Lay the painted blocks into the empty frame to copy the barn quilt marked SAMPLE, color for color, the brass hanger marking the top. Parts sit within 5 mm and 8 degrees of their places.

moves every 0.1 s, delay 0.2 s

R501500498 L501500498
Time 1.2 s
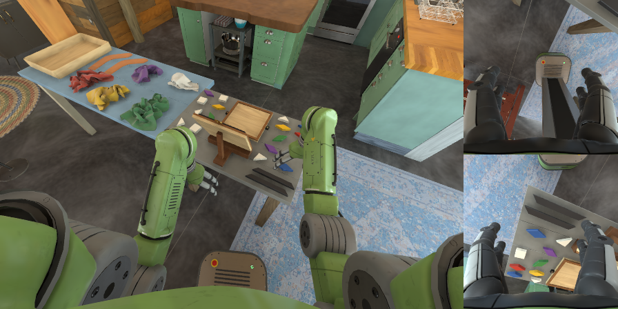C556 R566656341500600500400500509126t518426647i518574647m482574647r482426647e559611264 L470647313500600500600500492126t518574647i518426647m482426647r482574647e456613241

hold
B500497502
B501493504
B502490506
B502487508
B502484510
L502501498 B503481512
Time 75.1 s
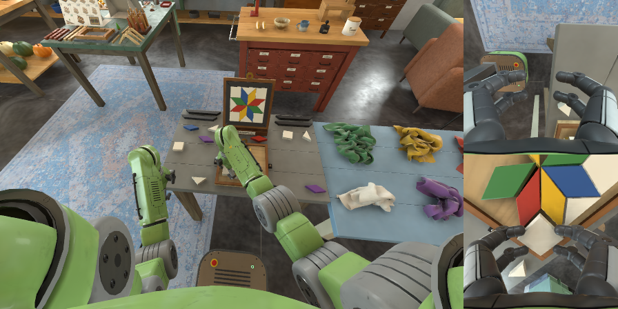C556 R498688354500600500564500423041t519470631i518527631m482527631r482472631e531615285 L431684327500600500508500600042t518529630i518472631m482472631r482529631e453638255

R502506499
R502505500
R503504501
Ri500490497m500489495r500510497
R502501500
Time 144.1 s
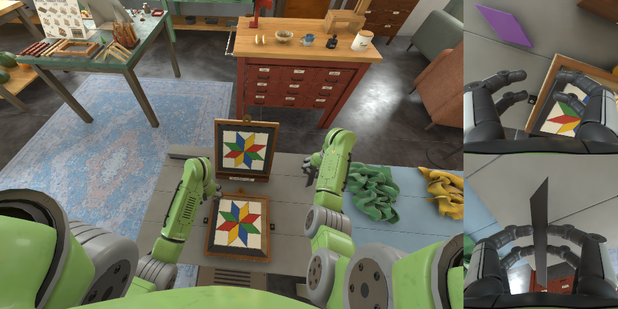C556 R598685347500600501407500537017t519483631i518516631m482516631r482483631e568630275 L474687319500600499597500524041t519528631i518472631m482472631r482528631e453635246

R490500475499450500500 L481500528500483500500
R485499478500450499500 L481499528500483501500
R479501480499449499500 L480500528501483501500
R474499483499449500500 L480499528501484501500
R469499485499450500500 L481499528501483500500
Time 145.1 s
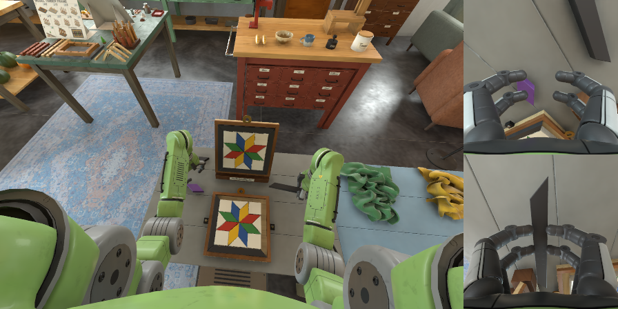C556 R579686326501600500486501401017t519483631i518516631m482516631r482483631e556632252 L455688350501600500565500576041t519528631i518472631m482472631r482528631e454635273

R454501481500453501500 L481499528501483500500
R455501477499453501500 L482499527501484500500
R457501472499454501500 L482498527501483501500
R460501468500455501500 L482499527501483501500
R466501466500458502500 L483499525501485500500
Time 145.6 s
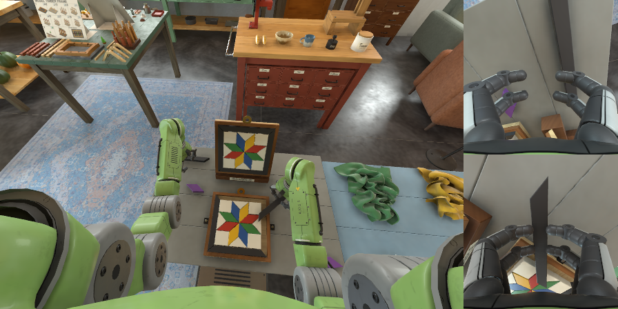C556 R555687317501600500566499425017t519483631i518516631m482516631r482483631e553628240 L445688364501600499539501592041t519528631i518472631m482472631r482528631e451631288

R472501467499463501500e508498475 L486499522501487500500
R482501475499474501500e507504483 L490498515501490500500e497496512
R490501484499485501500e505507490 L494499509501494500500e497493509
R496500491500493501500e502504496
L499499501500499501500
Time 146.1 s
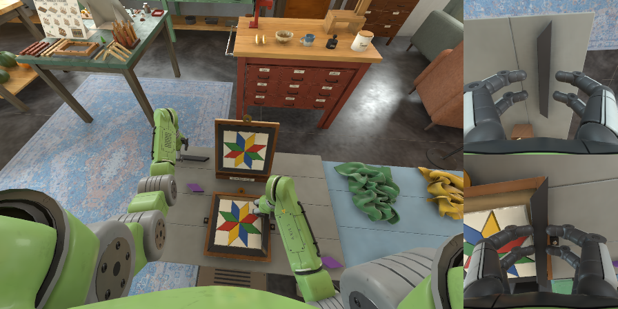C556 R539686301501600500599499485017t519483631i518516631m482516631r482483631e557626226 L437687377500600499514501599041t519528631i518472631m482472631r482528631e447625301

R500500498
hold
hold
hold
hold
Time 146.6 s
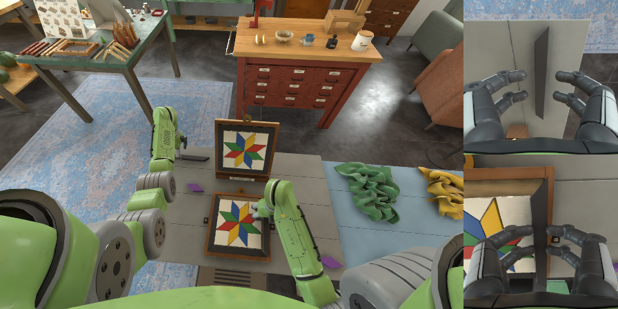C556 R538686299500600500600500491017t519483631i518516631m482516631r482483631e557627224 L436687378500600499512501599041t519528631i518472631m482472631r482528631e447623302

hold
R501500499 L501499499
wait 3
R500503500 L501506498t500494500i500505500m500505500r500495500
R500506500 L501513498
R500507500 L501517498t500495500i500505500m500505500r500495500
R499505500 L501516499501500500500i500505500m500505500r500495500
R498503500 L501513498t500499500i500505500m500505500r500495500
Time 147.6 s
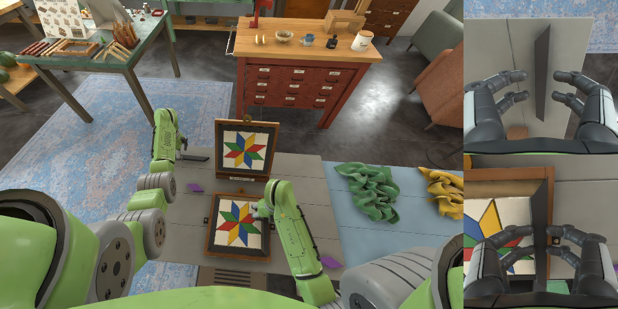C556 R538688300500600500600500491017t519483631i518516631m482516631r482483631e557627225 L436690378500600499512501599033t519524631i518475631m482475631r482525631e447624302

R498501499501500500500 L501508499t500498500i500505500m500505500r500495500
R498501498503500500500 L501503499t500497500i500505500m500505500r500495500
R499501497504500500500 Lt500497500i500505500m500505500r500495500
R500501495 L500499499t500496500i500505500m500505500r500495500
R500501494 Lt500496500i500501500m500501500r500499500
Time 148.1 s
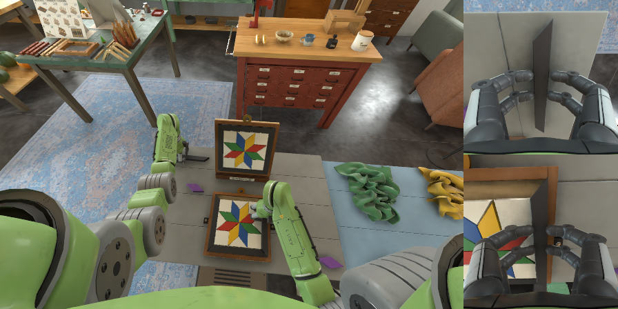C556 R537690300501600502600500491017t519483631i518516631m482516631r482483631e558628224 L436696378500600500512500599022t519520631i518482631m482482631r482518631e447625302

R500503497498500500500 Lt500496499i500500499m500500499
R500506498495500501500 Lt500500499i500503498m500503498r500497498
R501505498 Lt500498498i500507497m500507497r500494497
R501502499 Lt500496498i500510496m500510496r500491496
Lt500495497i500510495m500511495r500490495
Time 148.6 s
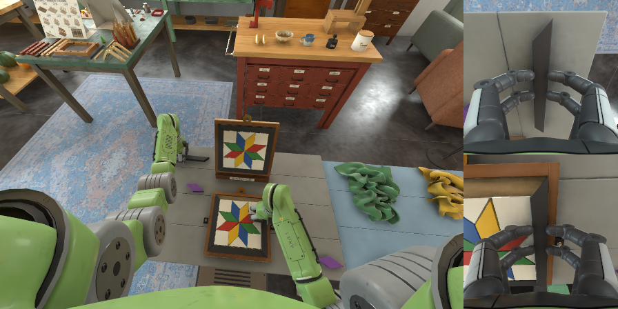C556 R537691299500600501600500491017t519482631i518516631m482516631r482483631e558629224 L436696378500600500512500599018t519517631i518483631m482483631r482517631e447625302

Lm500510495
Li500510495
hold
R500500499t500504497i500493496m500493497r500508497 L500498499
Rt500501499i500497499m500498499r500503499 L500491499
Rt500499500i500501500m500501500r500499500 L501482498500501500500
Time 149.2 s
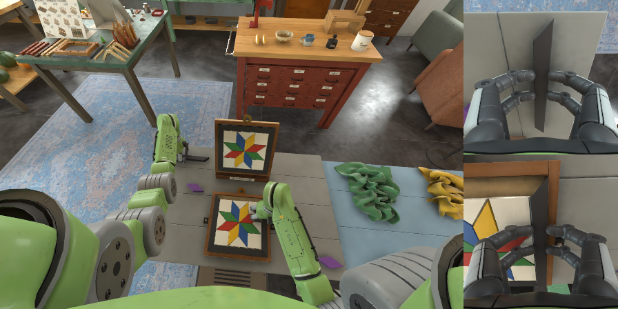C556 R537692299500600500600500491017t519482631i518516631m482516631r482483631e557629224 L436696378500600500512500599017t519517631i518484631m482484631r482517631e447625302

R500496499t500498500i500502500 L502478491500505500500
R501484500t500498500i500503500m500503500r500497500 L504479481500511500500
R504446503500502499500t500495500i500507500m500507500r500494500 L510483465500519500500
R508411508500505499500t500490501i500511500m500511500r500490499 L518488451500523500500
R514412517500511500500t500489501i500512500m500512500r500489499 L527494446499519500500
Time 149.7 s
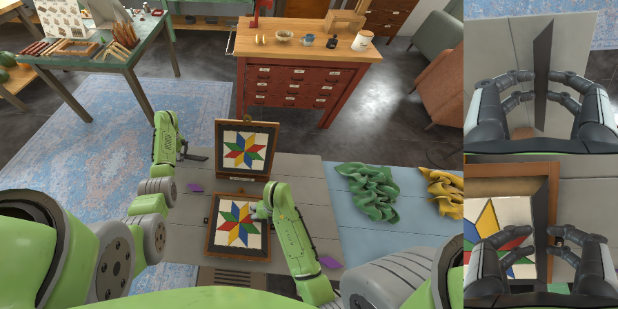C556 R537689299500600500600500491021t519481631i518517631m482517631r482482632e557628224 L437688374500600500519500598017t519517631i518484631m482484631r482517631e448626297

R519436525499516500500e489479535 L534498448499512500500
R521467531499518500500t499497500 L541500454
R521488535499518500500 L546501458498499499500
R522499534499518500500t500500499 L549501462498494499500
R522500533500518499500 L551501464499490500500
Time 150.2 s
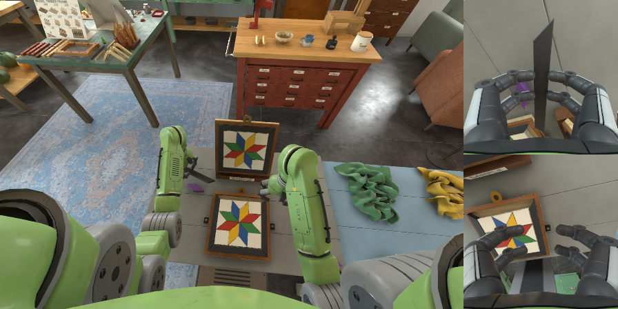C556 R544656310500600501596500471046t519469632i518530631m482530631r482470631e554618238 L452686350500600502545499590017t519517631i518484631m482484631r482517631e454635274

R522499530501518499500 L553501467499488500500
R523499528501518499500 L554501469499487499500
R524499528501518500500 L556501472499486499500
R526500528501518500500e506496528 L556502474499486499500
R526500525501516499500e507493523 L553502478500488499500
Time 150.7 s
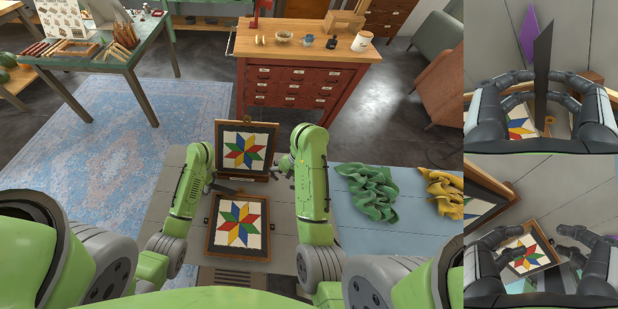C556 R556656326500600499582500442046t519469631i518531631m482531631r482469631e553618254 L478686333499600501529500596017t519517631i518484631m482484631r482517631e457638259

R523499520501514499500e507492518 L547502482500490499500
R516499513501510499500e505494513 L534501487499493499500
R510498507501507499500 L521500491499496499500
R504499503 L510500495
R501499500501501500500
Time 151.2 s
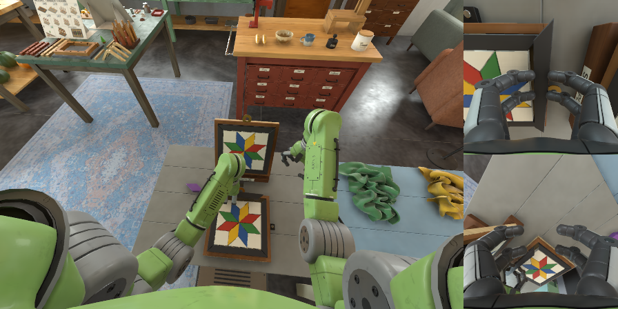C556 R567655338500600499564499423046t519469631i518531631m482531631r482469631e556613265 L502686322499600500510500600017t519517631i518484631m482484631r482517631e461639259

L500500499500500499500
hold
hold
hold
hold
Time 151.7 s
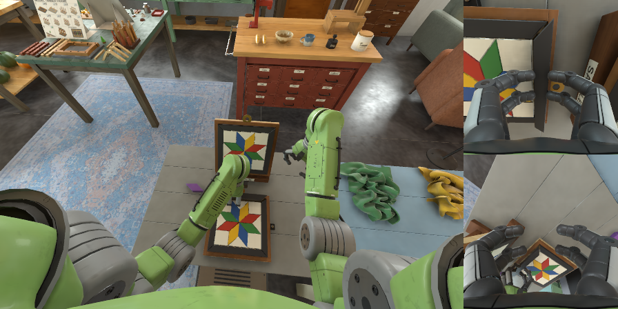C556 R569655339500600500561500421046t519469631i518531631m482531631r482469631e557613266 L505686321500600500508500600017t519517631i518484631m482484631r482517631e462639260

hold
R498499499
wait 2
L499500500
hold
L499500499
L499503499
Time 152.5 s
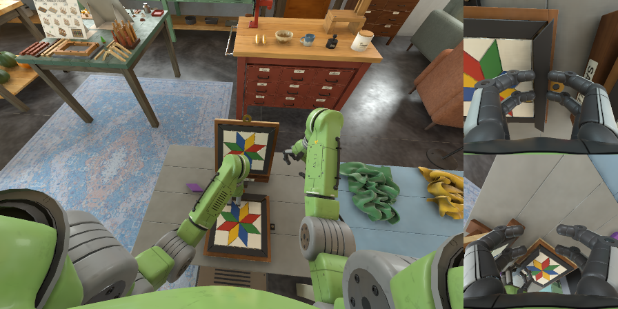C556 R568655339500600500561500421046t519469631i518531631m482531631r482469631e557613266 L505687322500600500508500600017t519517631i518484631m482484631r482517631e462639260

L498507500
L498508499500501500500
L498506497
L498503496
L499501496501500501500
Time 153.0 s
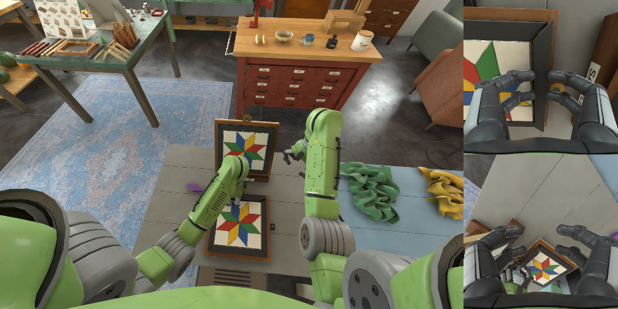C556 R568655339500600500561500421046t519469631i518531631m482531631r482469631e557613266 L505689322500600500509500600017t519517631i518484631m482484631r482517631e461640259

L500500497501500503500
L501501498501500504500
L503501499
L504501499
L502501499499500498500
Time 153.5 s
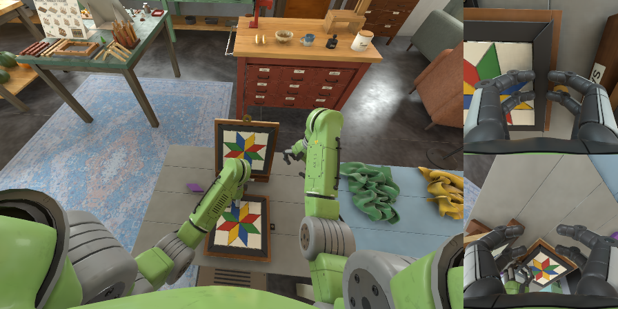C556 R568655339500600500561500421046t519469631i518531631m482531631r482469631e557613266 L505690321496600501509500600017t519517631i518484631m482484631r482517631e462640259

L499502499499500495500
L498502500
L497501500
hold
hold
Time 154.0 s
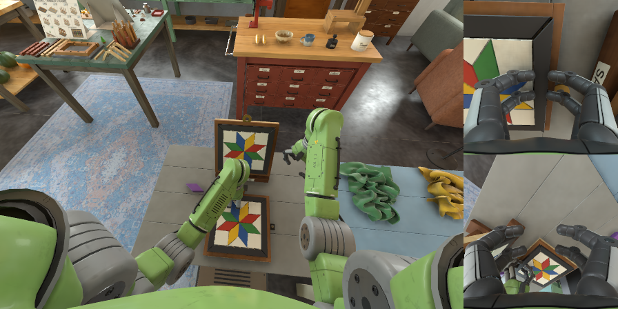C556 R568655339500600500561500421046t519469631i518531631m482531631r482469631e557613266 L505692320500600500509500600017t519517631i518484631m482484631r482517631e461640258

hold
Lt500497499i500505498m500505498r500495498
L499498499t500501500i500501500m500501500r500499500
L499495499i500499500m500499500r500501500
L498488500t500502500i500498500m500498500r500502500
L493462500500503500500t500503500i500496500m500496500r500503500
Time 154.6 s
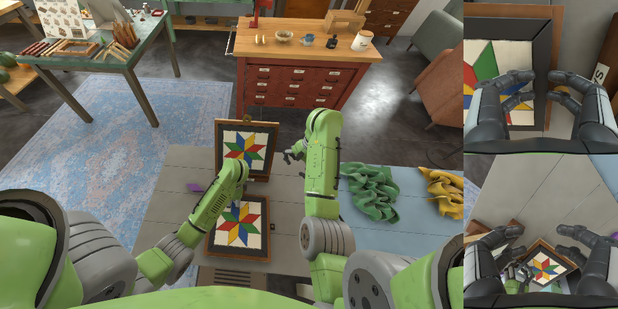C556 R568655339500600500561500421046t519469631i518531631m482531631r482469631e557613266 L505691321500600500509500600018t519518631i518484631m482484631r482517632e461640258

L484438500500507500500t500508500i500491500m500491500r500508500
L469439502500513500500t500512500i500487499m500487499r500512499
L454456503499518500500
L446477503499521501500
L446492504500521501500i500497500m500497500
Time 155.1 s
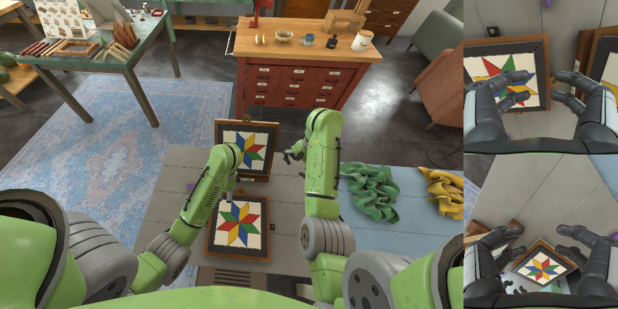C556 R568655339500600500561500421046t519469631i518531631m482531631r482469631e556613266 L495669321501600501522499598039t519528631i518473631m482473631r482527631e460633258

L450500504500520501500
L457500503500517501500
L469500501500513501500
L480500500500508501500
L490500500
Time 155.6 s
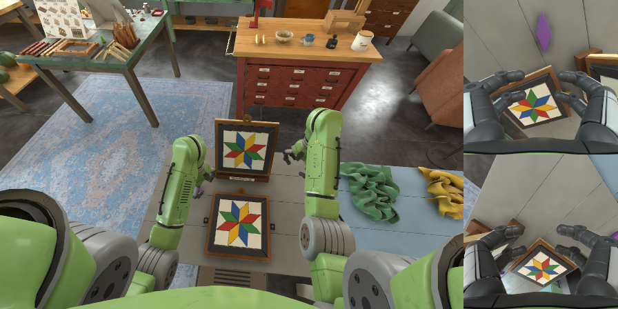C556 R568655339500600500561500421046t519469631i518531631m482531631r482469631e557613266 L471665324501600500553499585046t519531631i518469630m482469630r482531631e455627252

L496500499500501501500
hold
hold
Le500485498
Le500485498
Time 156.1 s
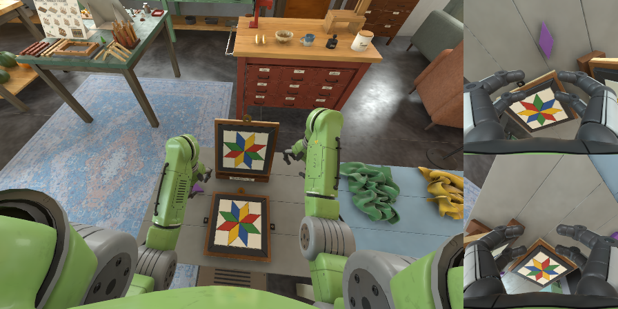C556 R568655339500600500561500421046t519469631i518531631m482531631r482469631e557613266 L467665324500600500558500582046t519531631i518469630m482469630r482531631e455626251

Le500485498
Le500485498
Le500485498
Le500485498
hold
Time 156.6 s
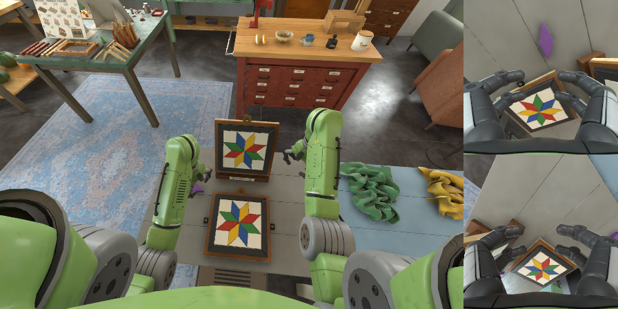C556 R568655339500600500561500421046t519469631i518531631m482531631r482469631e557613266 L467665324500600500558500582046t519531631i518469630m482469630r482531631e455626251

hold
hold
hold
hold
hold
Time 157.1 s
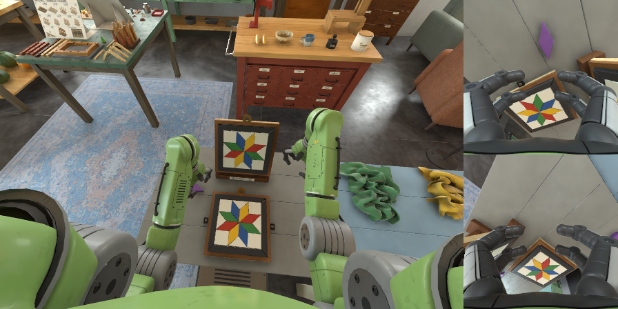C556 R568655339500600500561500421046t519469631i518531631m482531631r482469631e557613266 L467665324500600500558500582046t519531631i518469630m482469630r482531631e455626251

done
